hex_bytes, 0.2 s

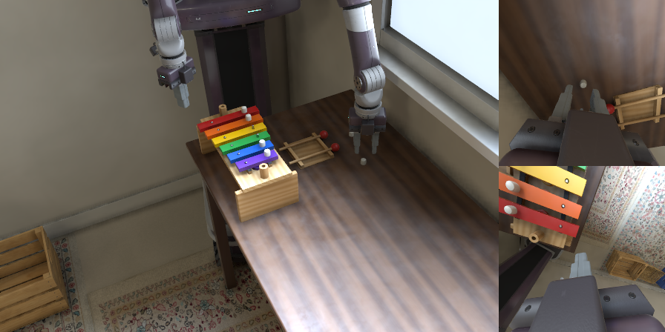R -264 808 1228, 0 100 -1, -61 0 -79, 0. L 229 964 1160, 0 100 0, -99 0 12, 36. Base. Camera 1743, -7 65 76, 100 10 0

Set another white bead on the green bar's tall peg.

800800800800800800FFF8068128878008008009DF800800800
